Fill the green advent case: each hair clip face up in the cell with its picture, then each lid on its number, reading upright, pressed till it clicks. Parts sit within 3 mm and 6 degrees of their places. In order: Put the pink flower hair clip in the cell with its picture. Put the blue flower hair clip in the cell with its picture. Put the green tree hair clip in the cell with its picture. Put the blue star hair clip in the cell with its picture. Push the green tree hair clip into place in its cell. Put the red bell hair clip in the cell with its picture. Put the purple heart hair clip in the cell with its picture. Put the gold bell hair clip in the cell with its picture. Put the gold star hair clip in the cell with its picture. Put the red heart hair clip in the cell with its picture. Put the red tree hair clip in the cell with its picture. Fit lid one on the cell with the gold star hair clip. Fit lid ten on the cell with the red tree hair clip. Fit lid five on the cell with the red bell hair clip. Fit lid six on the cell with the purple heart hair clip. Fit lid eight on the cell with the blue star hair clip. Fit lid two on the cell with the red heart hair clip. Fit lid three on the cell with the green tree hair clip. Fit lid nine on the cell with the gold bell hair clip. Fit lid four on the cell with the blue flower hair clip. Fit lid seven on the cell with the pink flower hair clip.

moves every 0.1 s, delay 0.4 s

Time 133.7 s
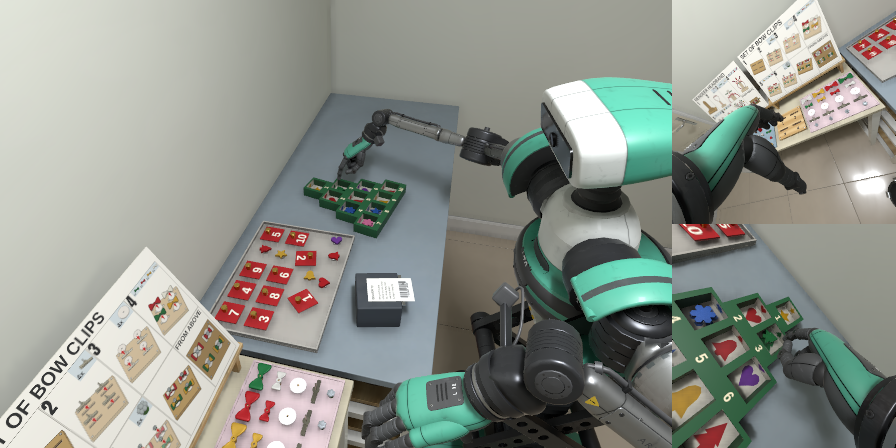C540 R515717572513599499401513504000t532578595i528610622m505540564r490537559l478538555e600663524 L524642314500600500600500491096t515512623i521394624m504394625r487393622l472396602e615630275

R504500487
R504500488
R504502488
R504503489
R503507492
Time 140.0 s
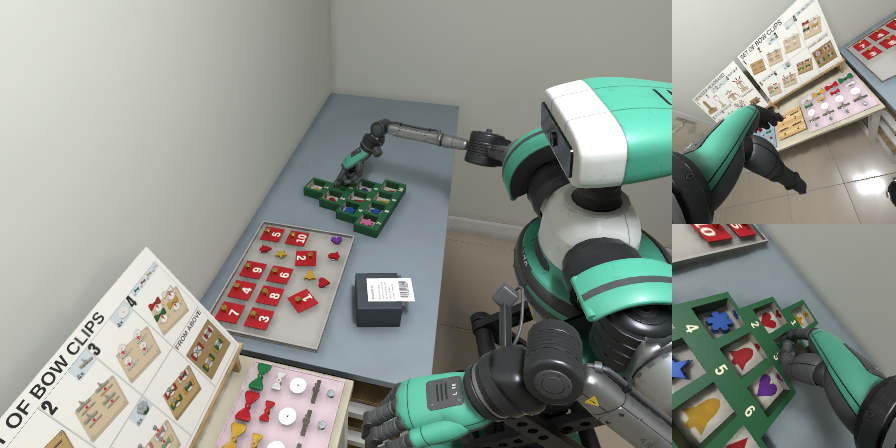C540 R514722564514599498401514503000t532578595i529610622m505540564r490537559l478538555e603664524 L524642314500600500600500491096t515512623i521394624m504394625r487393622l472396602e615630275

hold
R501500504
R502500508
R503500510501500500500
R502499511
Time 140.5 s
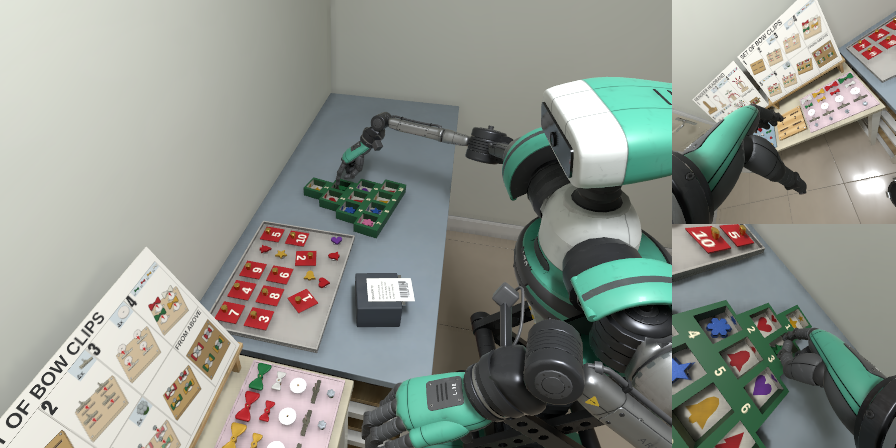C540 R514717564514599498401514503000t532578595i528610622m505540564r490537559l478538555e603662525 L524642314500600500600500491096t515512623i521394624m504394625r487393622l472396602e615630275

R502499511
R502500510500500501500
R502502510
R502504510
R501508506
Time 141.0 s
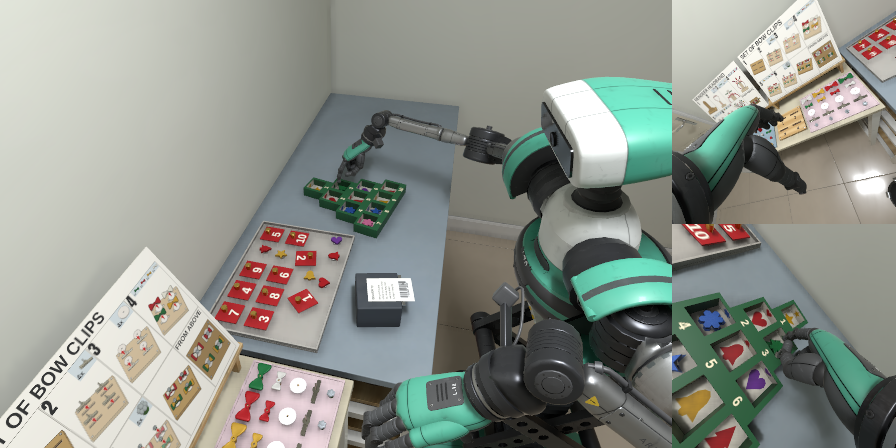C540 R515717569514599499401514503000t532578595i528610622m505540564r490537559l478538555e602662525 L524642314500600500600500491096t515512623i521394624m504394625r487393622l472396602e615630275

R501510502
R500512500
R500511500
R500509500
R501506500
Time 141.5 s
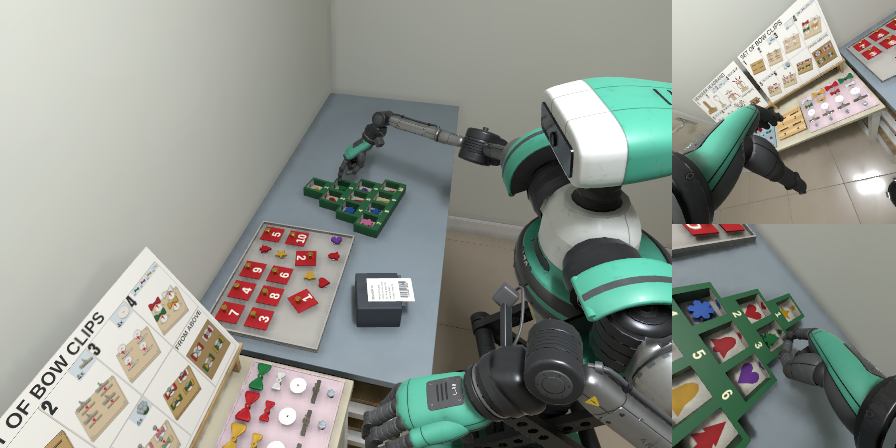C540 R516720573513599499401513503000t532578595i528610622m505540564r490537559l478538555e598663524 L524642314500600500600500491096t515512623i521394624m504394625r487393622l472396602e615630275

R500503499
R498500498
R498499498
R498499498
R498500498
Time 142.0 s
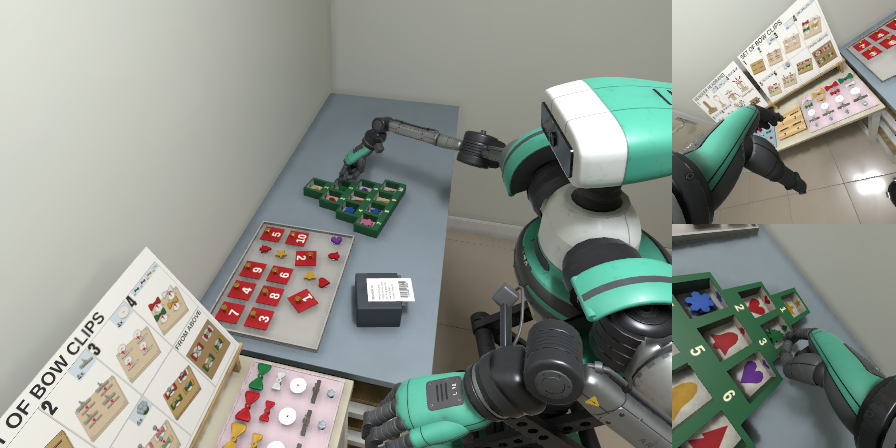C540 R516724573513599499401513504000t532578595i528610622m505540564r490537559l478538555e597665523 L524642314500600500600500491096t515512623i521394624m504394625r487393622l472396602e615630275

R498500498
R498500497
hold
R499499499
hold
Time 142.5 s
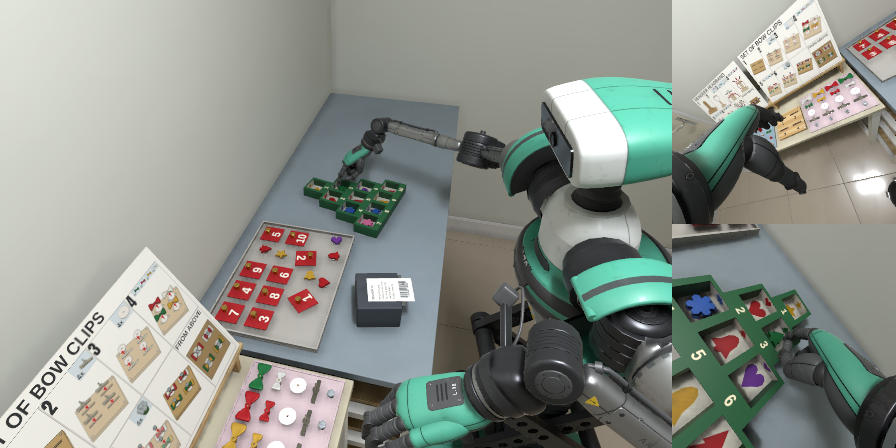C540 R515724572513599499401513504000t532578595i528610622m505540564r490537559l478538555e597665522 L524642314500600500600500491096t515512623i521394624m504394625r487393622l472396602e615630275

R500500500
R501500500
R501497500
R500493501
R500488500
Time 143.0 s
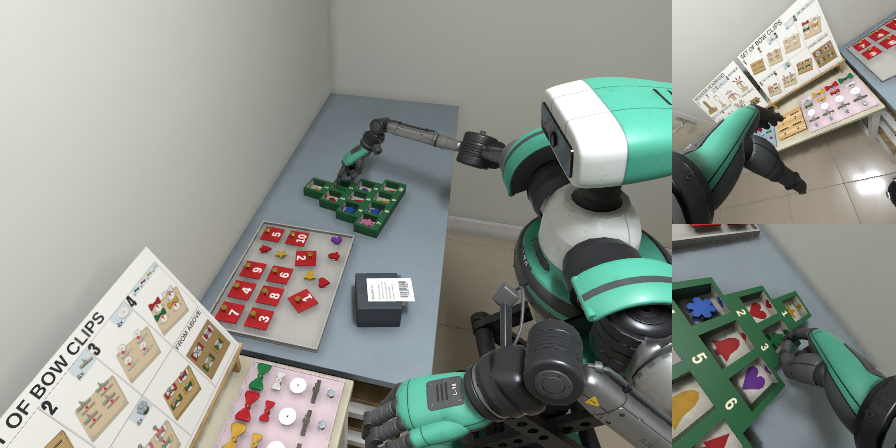C540 R514724571513599499401513504000t532578595i528610622m505540564r490537559l478538555e597665522 L524642314500600500600500491096t515512623i521394624m504394625r487393622l472396602e615630275

R500484500
R500485500
R500489500
R500494500
hold
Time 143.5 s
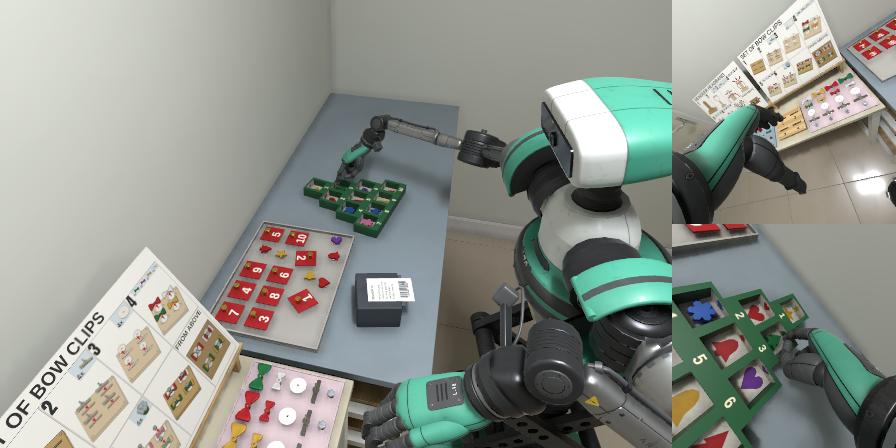C540 R514721571513599499401513504000t532578595i528610622m505540564r490537559l478538555e598664523 L524642314500600500600500491096t515512623i521394624m504394625r487393622l472396602e615630275

hold
hold
R500495500
R500490500
R500482501e504490504
R500477500
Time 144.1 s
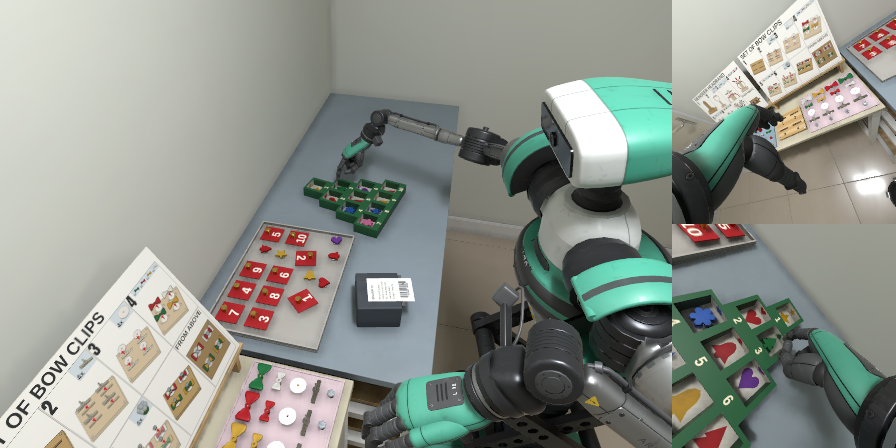C540 R514717572513599499401513504000t532578595i528610622m505540564r490537559l478538555e599662524 L524642314500600500600500491096t515512623i521394624m504394625r487393622l472396602e615630275

R500479500
R500486500
hold
R500498500
hold
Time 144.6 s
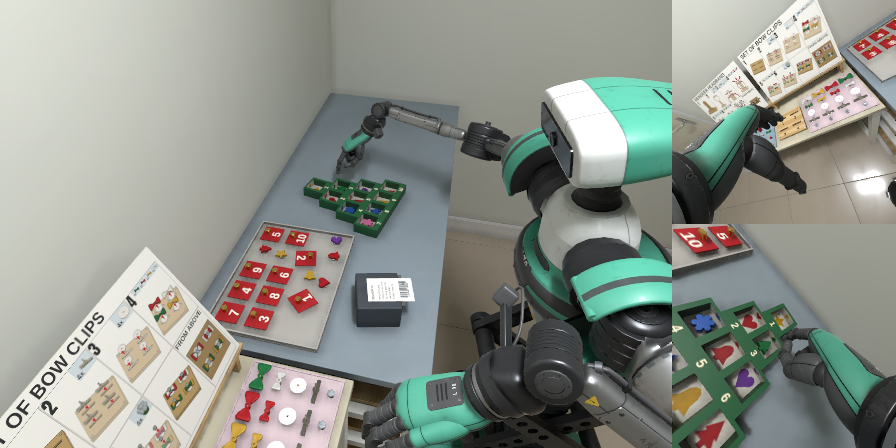C540 R514709572513599499401513504000t532578595i528610622m505540564r490537559l478538555e600659525 L524642314500600500600500491096t515512623i521394624m504394625r487393622l472396602e615630275

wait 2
Rt500494508i498499501
Rt498473523i494498501m501501503r500501501
Rt490436531i490497502m501501505r500500502l501500501
Rt488427522i492496502m501502508r500501505l501500502
Rt486438506i493497501l501501504
Rt491468497m500502505
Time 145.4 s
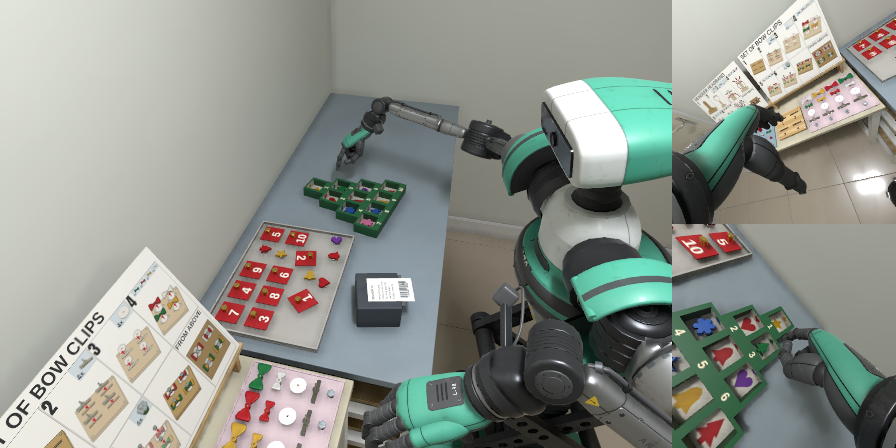C540 R514707572513599499401513503000t532577596i528610622m505540564r490537559l478538555e600658526 L524642314500600500600500491096t515512623i521394624m504394625r487393622l472396602e615630275

Rt494484496m500502503r500501501
Rr500501501
Rt499503500i500498501r500502502l500500501
R500500497500502500500t499511501i499492502
R499500493499504500500t500512501i500489502
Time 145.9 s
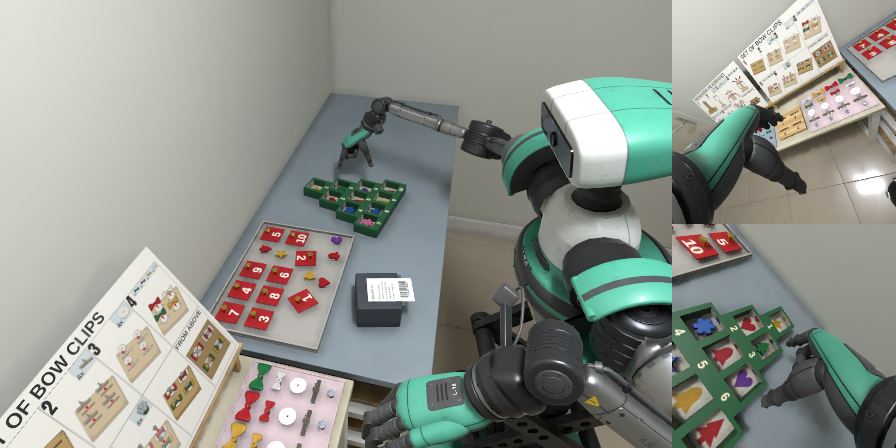C540 R514707572513599499401513504064t518495625i516606624m506542573r490538564l479538558e600658526 L524642314500600500600500491096t515512623i521394624m504394625r487393622l472396602e615630275

R497500486498508501500t500512500i500488501
R495500479497511502500t500511500i500489500
R494500472497515502500t500511500i500491500
R492499467496517502500t500513500i500491500
R492500464496519503500t500511500i500490500
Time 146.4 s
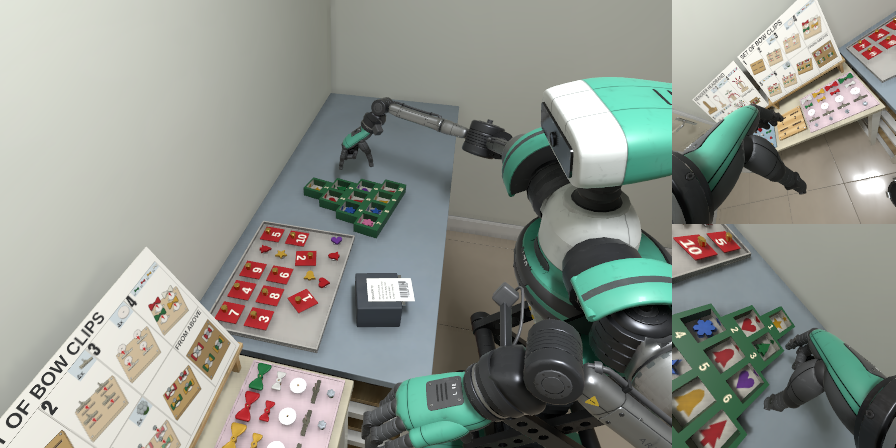C540 R514707570513599498401513506056t515499625i515598626m506544575r490540566l479539559e601658526 L524642314500600500600500491096t515512623i521394624m504394625r487393622l472396602e615630275

R492501462496519504500t500509500i500491500
R492501462496519504500t500508500i500489500
R492501463496519504500t500509500i500487500
R492501463496520504500t500510500i500486500
R493501462496520504500t500501499i500496499
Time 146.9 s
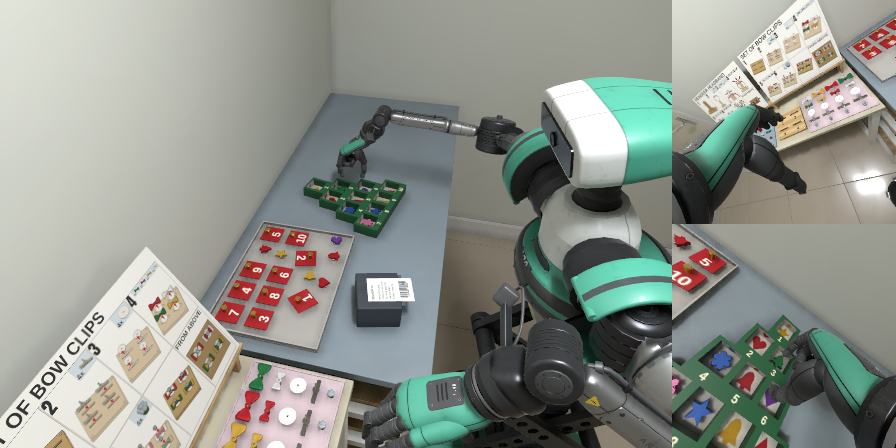C540 R511707555508599490406511532031t515517625i515581626m506544575r490540566l479539559e610655528 L524642314500600500600500491096t515512623i521394624m504394625r487393622l472396602e615630275

R493502462497519505500t501507498i501492498m500500498r500500499l500501499
R493502462497519505500t500504500i500496500m500500499r499500500l500501500
R492501462497519505500t500502500
R492501461498519504500t499501501m500500501r500500501
R493502461498519504500t500503499i501496498
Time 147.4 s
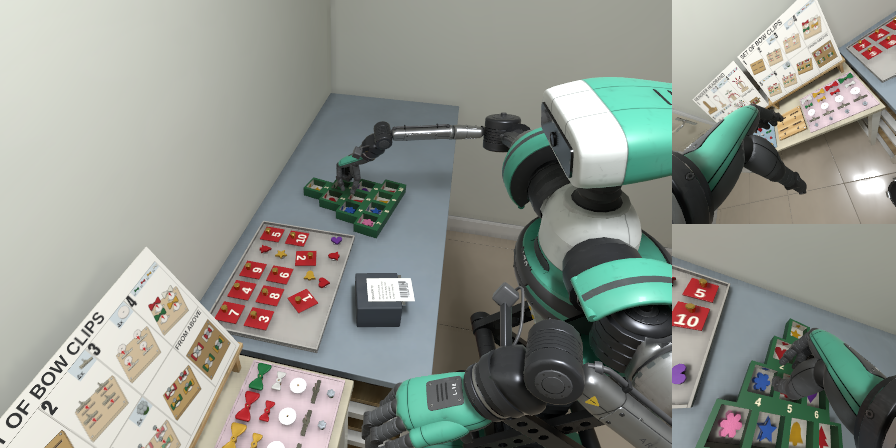C540 R506708535496598482422508562010t515529625i515564626m506544575r490540566l479539559e613655528 L524642314500600500600500491096t515512623i521394624m504394625r487393622l472396602e615630275

R493502461499520505500t500502500i500500499
R493503461499520505500i500501500
R492503461499519505500
R492504461500519505500
R493505461501519505500e472524472
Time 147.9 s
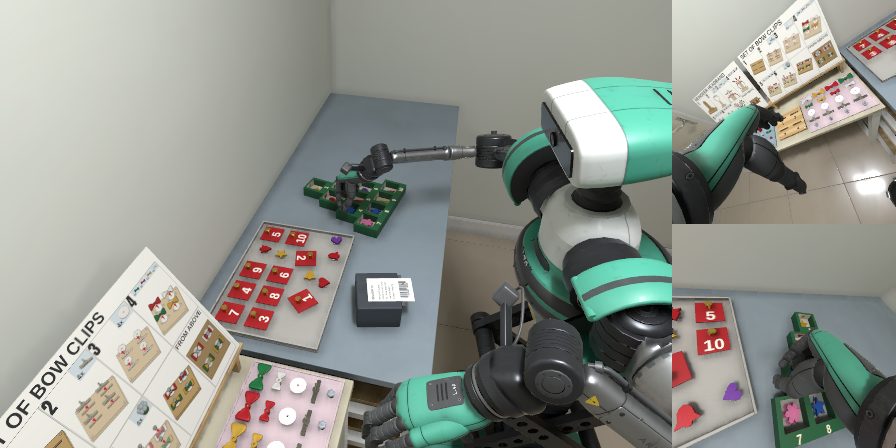C540 R502709515481597482447505584004t515532624i516559625m506544574r490540566l478540559e608668523 L524642314500600500600500491096t515512623i521394624m504394625r487393622l472396602e615630275

R493507461501518505500
R493509464501517505500
R495511470501515504500
R496512479501512503500
R498512488501508502500
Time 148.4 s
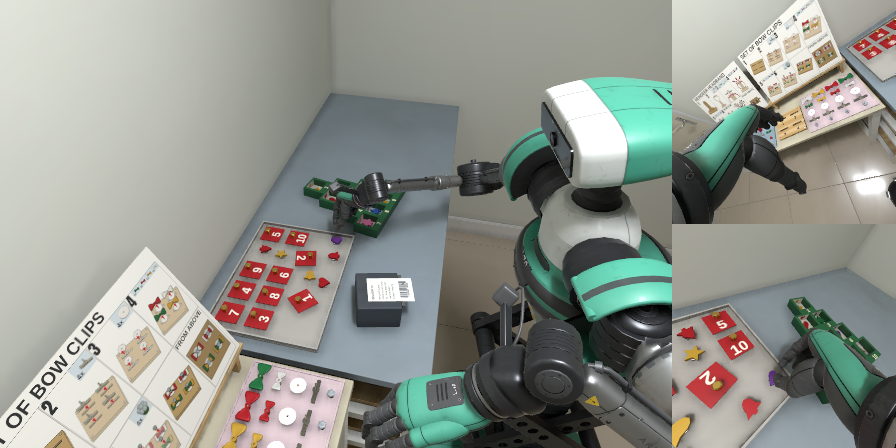C540 R498710495467594491479502598003t515533624i516560625m506544574r490540566l478540559e595683510 L524642314500600500600500491096t515512623i521394624m504394625r487393622l472396602e615630275

R500511496
hold
hold
R500500500
hold
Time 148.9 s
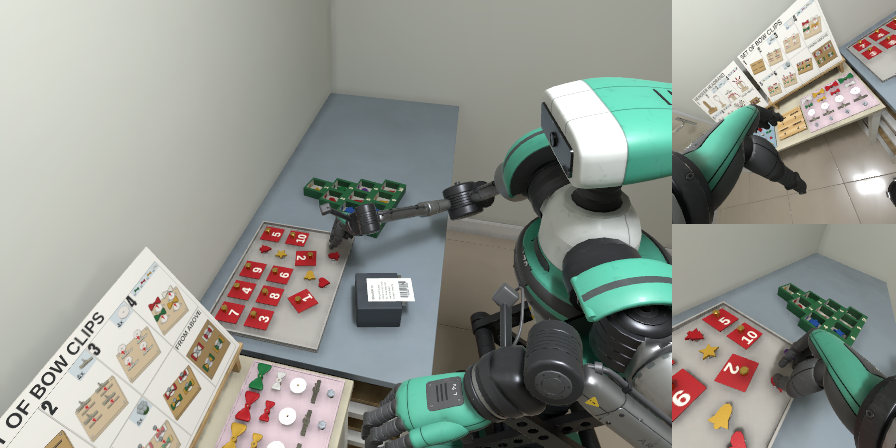C540 R495715482460591502503500600003t515533624i516560625m506544574r490540566l478540559e586691497 L524642314500600500600500491096t515512623i521394624m504394625r487393622l472396602e615630275

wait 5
R501505500
R502510500499500500500
R502513500
R501512500499501500500
R501510500
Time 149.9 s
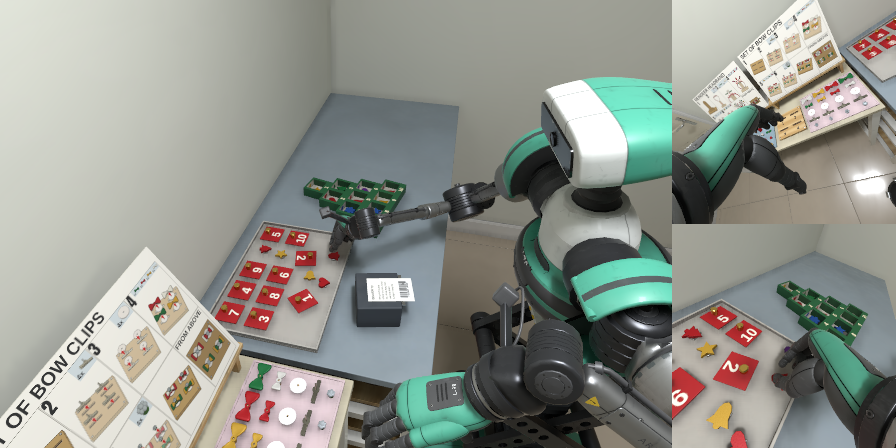C540 R495717482459591502504500600003t515533624i516560625m506544574r490540566l478540559e586691496 L524642314500600500600500491096t515512623i521394624m504394625r487393622l472396602e615630275

R501507500e501499502
R500504500
hold
R500500500
hold
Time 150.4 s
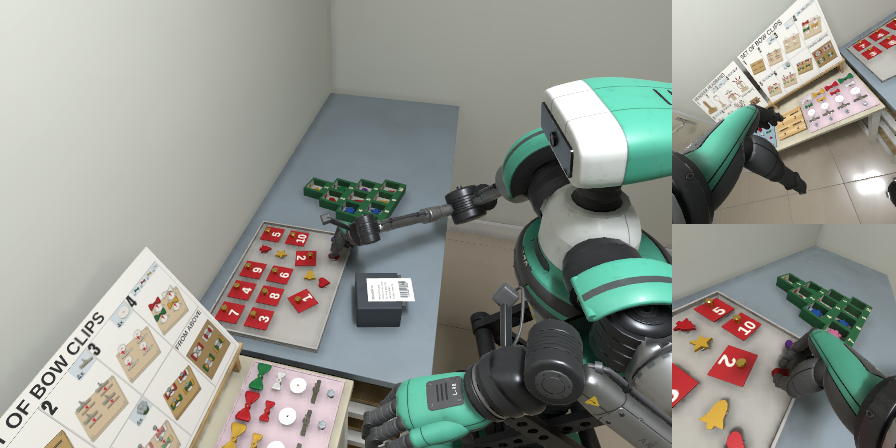C540 R496723482460592501505501600003t515533624i516560625m506544574r490540566l478540559e588693496 L524642314500600500600500491096t515512623i521394624m504394625r487393622l472396602e615630275

hold
Rt500503500i500496500
Rt500504500i500495500
Rt500504500
Rt500504500i501494500
Rt500504500i501495500
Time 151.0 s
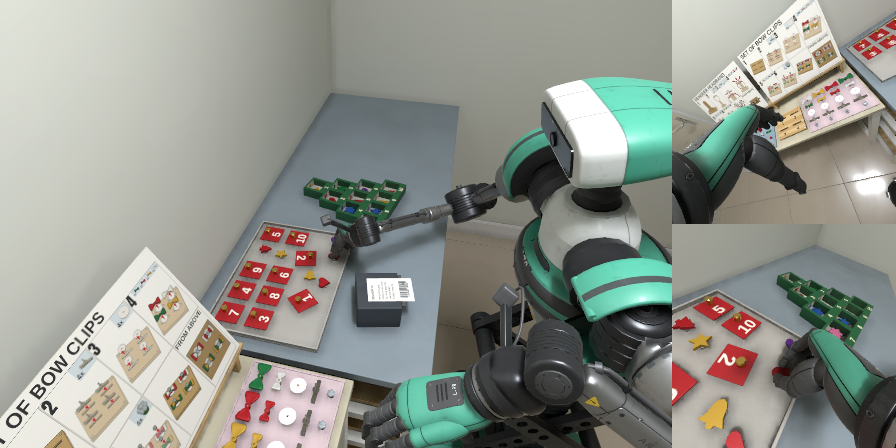C540 R496724482460591501505501600003t515533624i516560625m506544574r490540566l478540559e588692496 L524642314500600500600500491096t515512623i521394624m504394625r487393622l472396602e615630275

Rt500501500
Rt500504499i501495498m500500499r500500499l501500499
Rt500505498i501494497m500500497r500500497l501500497
hold
Rt500505498i501495498m500500497r500500497
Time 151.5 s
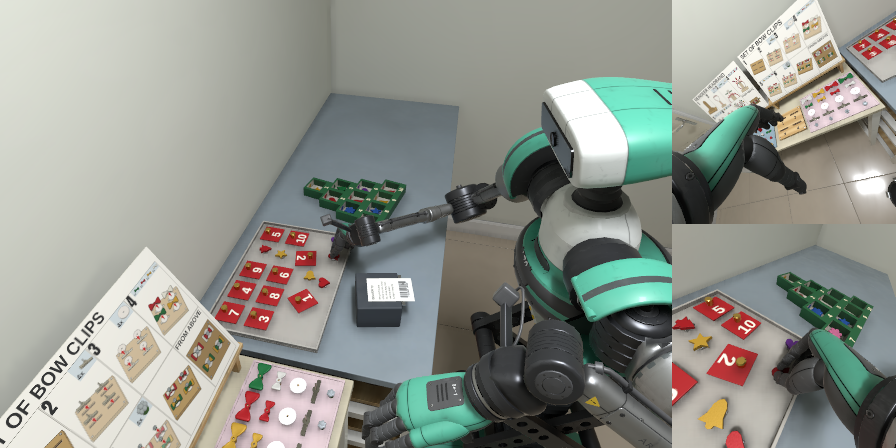C540 R496724482460591501505501600000t516537625i516554626m506544574r490540566l478540559e588692496 L524642314500600500600500491096t515512623i521394624m504394625r487393622l472396602e615630275

Rt500504498m500500497r500500497l500500498
Rm500500497
Rt500504499r500501498
Ri500495498
hold
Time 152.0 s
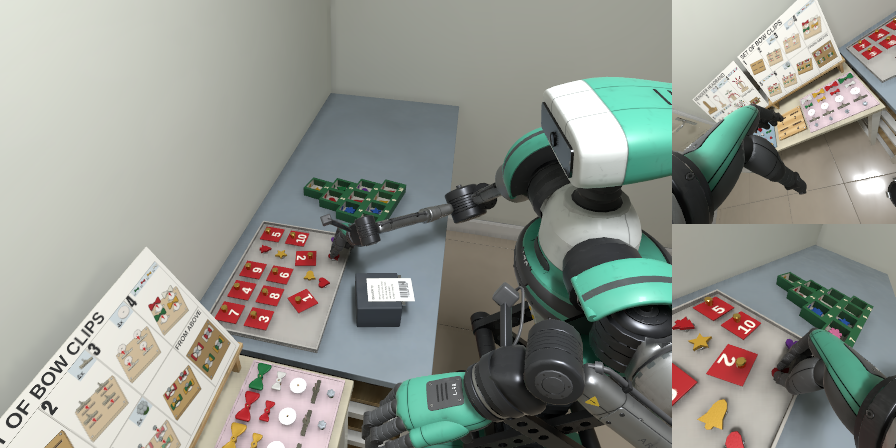C540 R496724482460591501505501600000t516537624i517554626m506544571r490540563l479540557e588692496 L524642314500600500600500491096t515512623i521394624m504394625r487393622l472396602e615630275

R500499500
R500498500
R500496500
R500493500
R500489500
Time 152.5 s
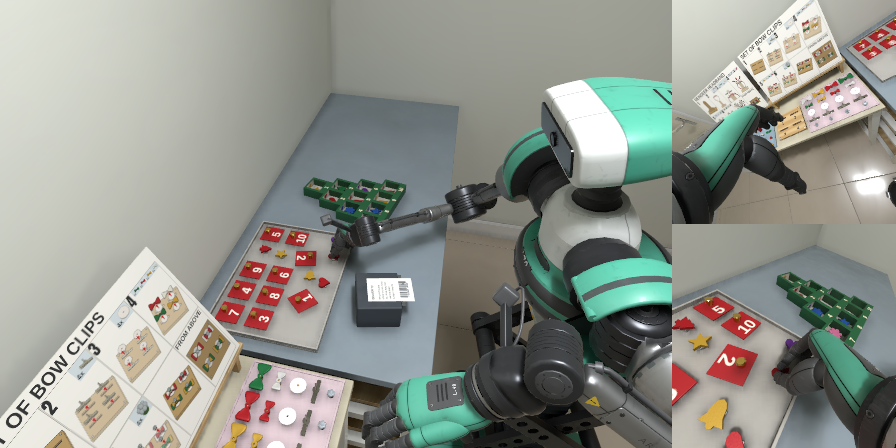C540 R496724482460591501505501600000t515536624i516554626m506544568r490541561l479540555e588692496 L524642314500600500600500491096t515512623i521394624m504394625r487393622l472396602e615630275

R500484501
R501480505500501500500
R505478517500504500500
R509478530500507500500
R513484542500509500500e511490519
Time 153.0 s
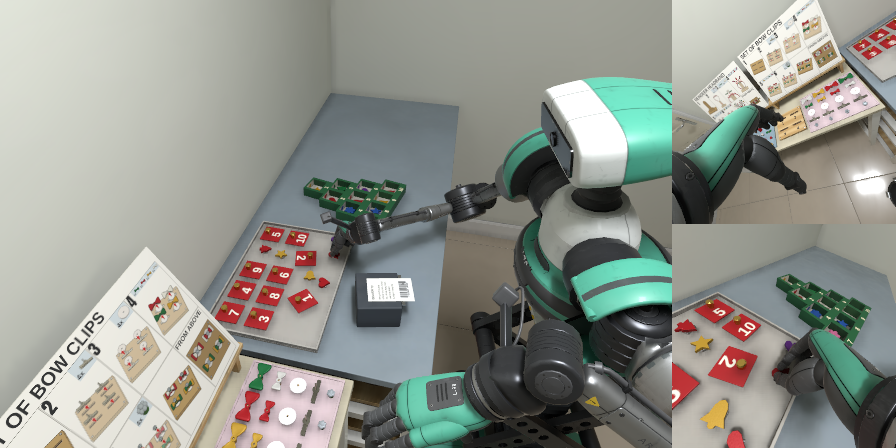C540 R496721482460591501505501600000t515536625i516554625m506544568r490541561l479540555e588692497 L524642314500600500600500491096t515512623i521394624m504394625r487393622l472396602e615630275

R515490549500509500500e516489522
R516495553500509499500e519489521
R516497553500510500500e519490518
R516498552501510500500e518489517
R516500552501510500500
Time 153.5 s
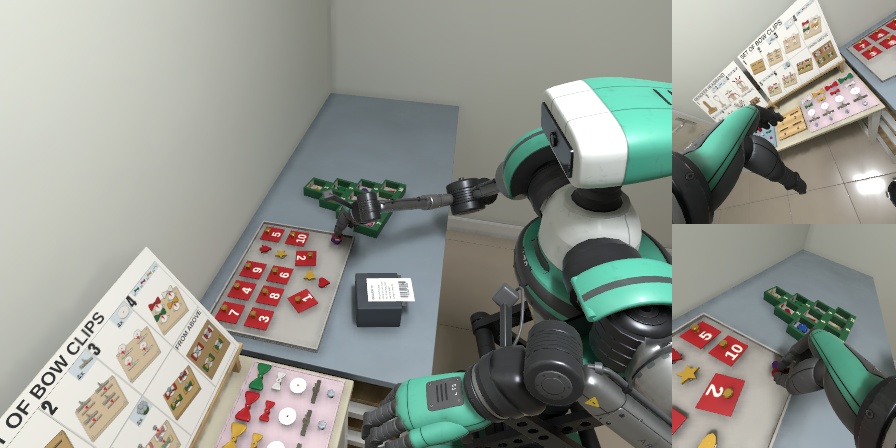C540 R499711493460591504513501599000t515536625i516554625m506544568r490541561l479540555e589688502 L524642314500600500600500491096t515512623i521394624m504394625r487393622l472396602e615630275

R516500552500510500500
R516501552500509500500
R515503550501509500500
R514505545501509499500e509491509
R512508536500507500500
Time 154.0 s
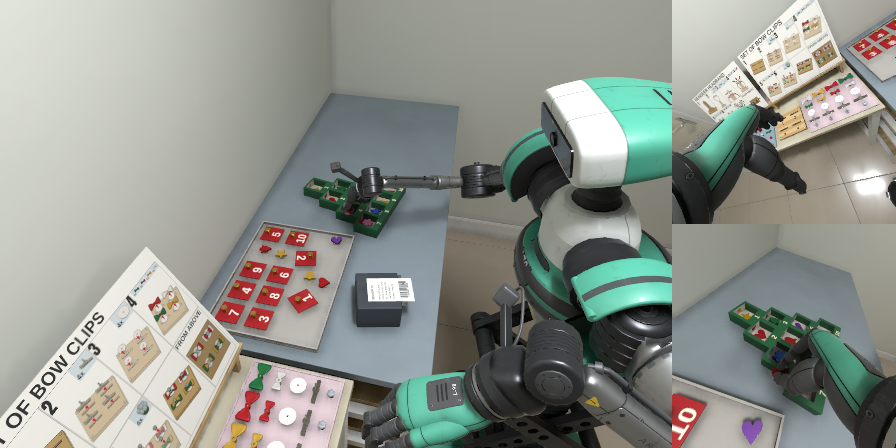C540 R508710524461591512532501595000t515536625i516554625m506544568r490541561l479540555e601682513 L524642314500600500600500491096t515512623i521394624m504394625r487393622l472396602e615630275

R508510526500505500500
R504511513
R501509504
R500505500501501500500
hold
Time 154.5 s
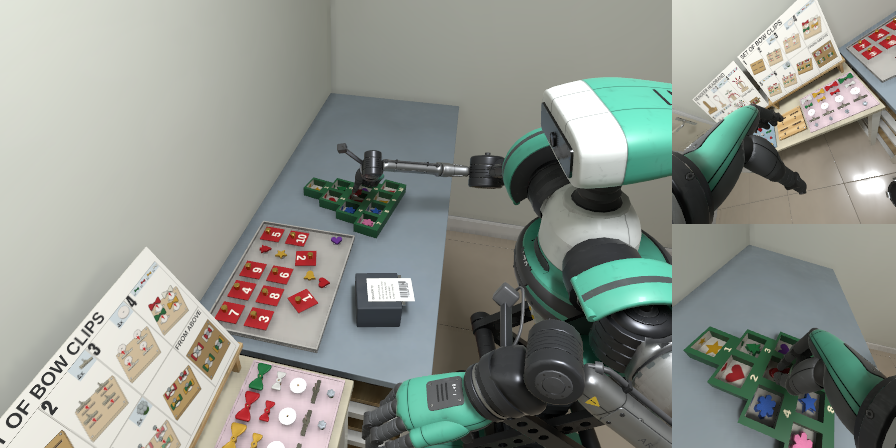C540 R514712546464592517544501590000t515536625i516554625m506544568r490541561l479540555e605679516 L524642314500600500600500491096t515512623i521394624m504394625r487393622l472396602e615630275

hold
R501504499
R500508499
R500511500
R499511500
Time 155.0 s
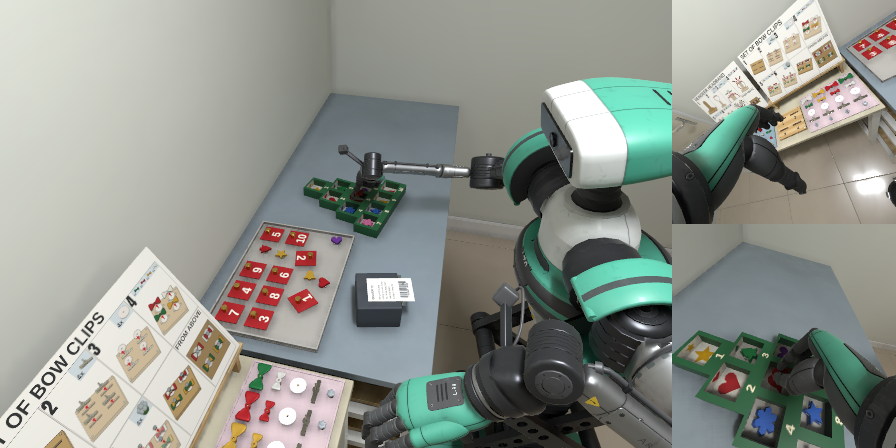C540 R515716549464591519547500588000t515536625i516554625m506544568r490541561l479540555e606680516 L524642314500600500600500491096t515512623i521394624m504394625r487393622l472396602e615630275

R500511499
R500509500
R501507500
R500504500
R500502500
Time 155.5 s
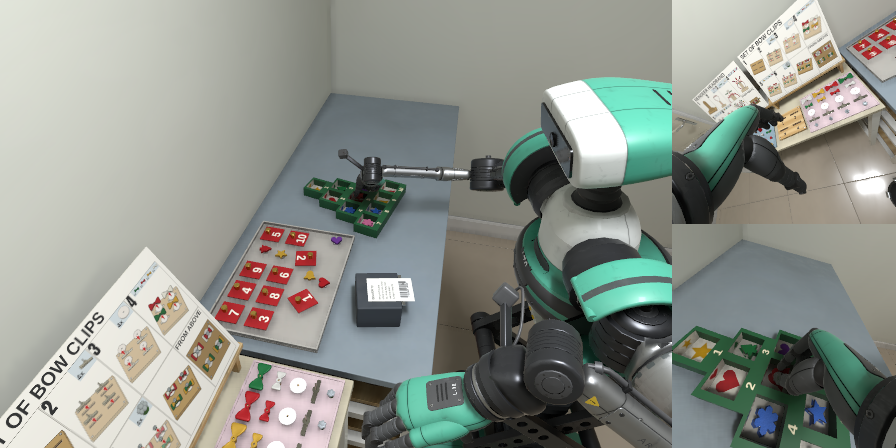C540 R515720549464592519547500588000t515536625i516554625m506544568r490541561l479540555e606681515 L524642314500600500600500491096t515512623i521394624m504394625r487393622l472396602e615630275

R500501500
hold
hold
hold
Rt500504499i500497499
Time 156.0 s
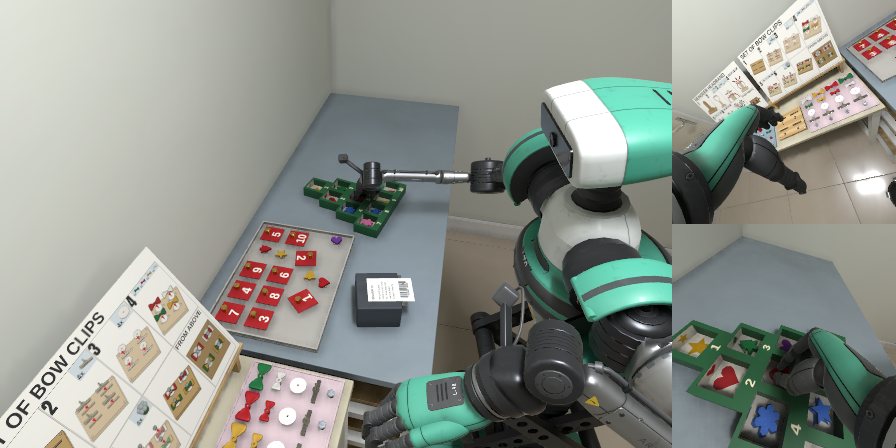C540 R515723549464591519547500588000t515536625i516554625m506544568r490541561l479540555e606682514 L524642314500600500600500491096t515512623i521394624m504394625r487393622l472396602e615630275

Rt500501499i500501500m500500502r500500502l500500502
Rt500498500i500505500m500500505l500499503
Rt500497500i499506500m500500505
Rt499496500m500499503r500500502l500500502
Rm500500502l500500502
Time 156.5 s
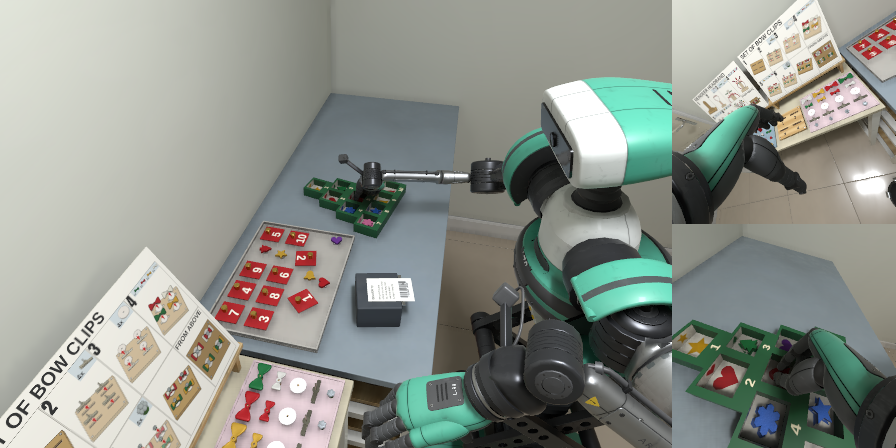C540 R515723549464591519547500588000t515536625i516554625m506544568r490541561l479540555e606682514 L524642314500600500600500491096t515512623i521394624m504394625r487393622l472396602e615630275

R500498500t500497500m500500501r500500502
R500496500r500500502
R500493500t500499500
R500489500t500501500r500499501
R500489500
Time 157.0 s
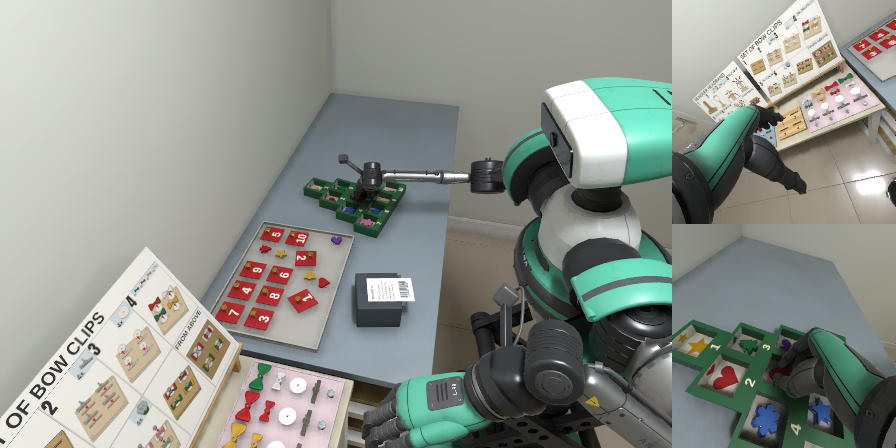C540 R515723549464591519547500588003t515533624i516560625m506543574r490541564l478539559e606682514 L524642314500600500600500491096t515512623i521394624m504394625r487393622l472396602e615630275

hold
hold
hold
R500497500
R500492500
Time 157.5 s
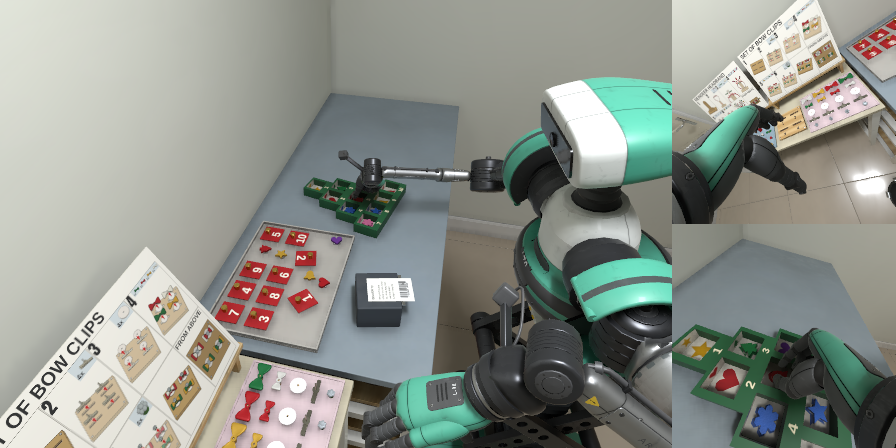C540 R515720549464591519547500588004t515532624i516560625m506544574r490540566l478539560e606681515 L524642314500600500600500491096t515512623i521394624m504394625r487393622l472396602e615630275

R500484500e499493505
R499479500e499491506
R500477500
R500479500
R500484500
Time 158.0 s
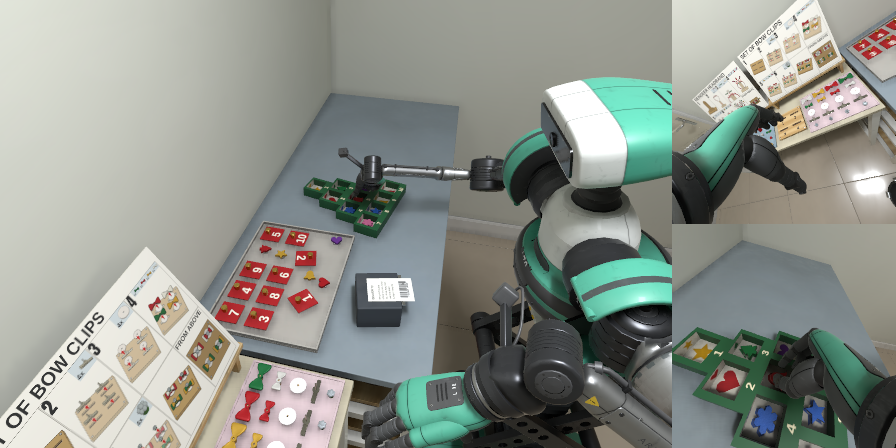C540 R515717549464591519547500588004t515533624i516560625m506544574r490540566l478539560e606681515 L524642314500600500600500491096t515512623i521394624m504394625r487393622l472396602e615630275

R500490500499500500500
R500495500
hold
hold
hold
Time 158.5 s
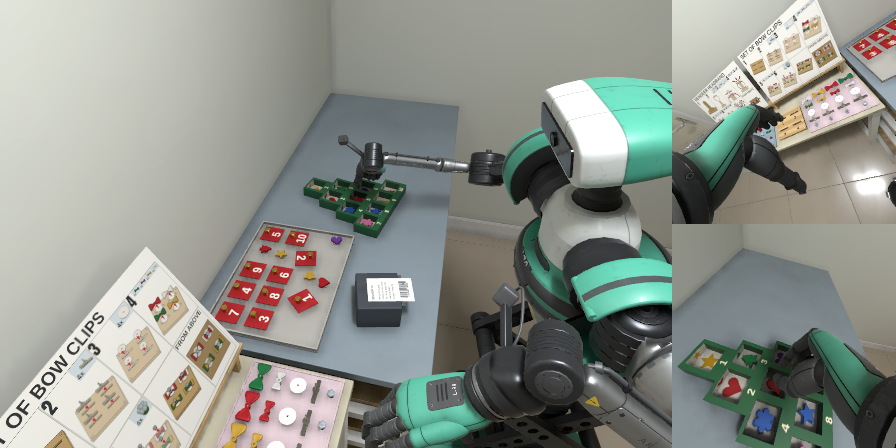C540 R515707549464591519547500588004t515533624i516560625m506544574r490540566l478539560e605677517 L524642314500600500600500491096t515512623i521394624m504394625r487393622l472396602e615630275

R500497500
R500494500
R500489500
R500486500
R500487500
R500491500
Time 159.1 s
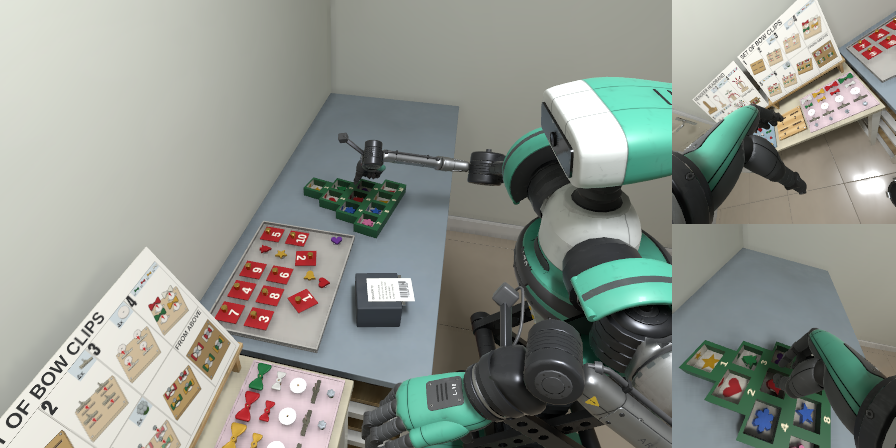C540 R515706549464592518547501588004t515533624i516560625m506544574r490540566l478539560e605677517 L524642314500600500600500491096t515512623i521394624m504394625r487393622l472396602e615630275

hold
R500498501
hold
hold
hold
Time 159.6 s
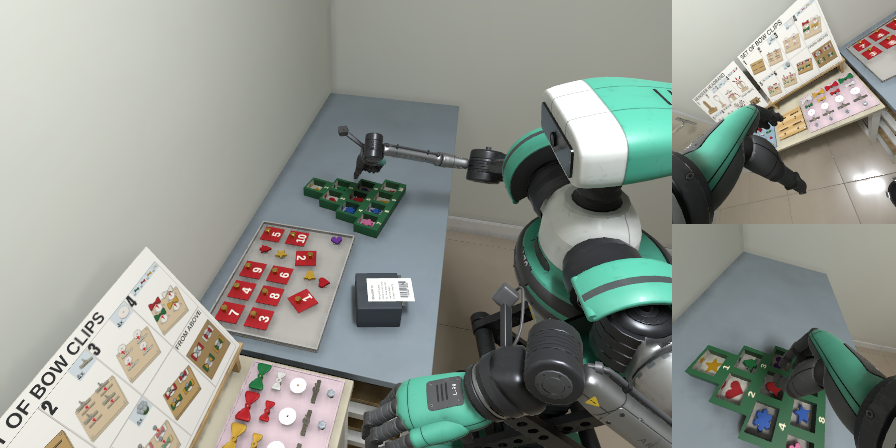C540 R515701549464592518547501588004t515533624i516560625m506544574r490540566l478539560e604676518 L524642314500600500600500491096t515512623i521394624m504394625r487393622l472396602e615630275

B498497503
B495491507
B491484512
R502501502 B487477517
B484471522
B482466527
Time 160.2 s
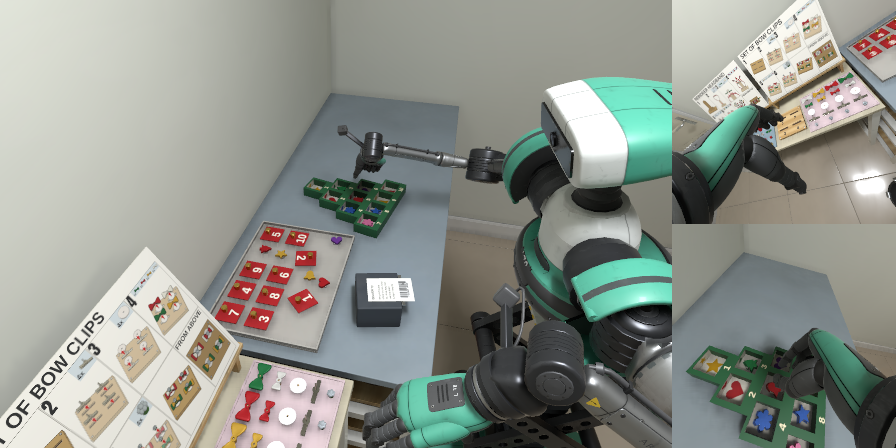C540 R515700549464592518546501589004t515533624i516560625m506544574r490540566l478539560e604675518 L524642313500600500600500492096t515512623i521394624m504394625r487393622l472396602e616630275

B480462530
B478458533
B476455534
B475453535
B475453536
